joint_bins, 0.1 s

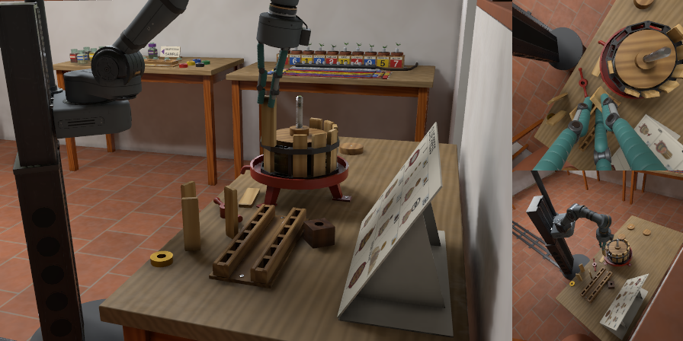R joints 64 -30 38 59 -35 116 -21, 458 -341 297, -12 15 -98, 78 62 0, 19. Torso joints 735. Base. Camera 12 -1556 556, 30 90 -32, 95 -33 -2

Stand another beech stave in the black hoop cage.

122 131 132 122 127 131 131 18 128 128 128 128
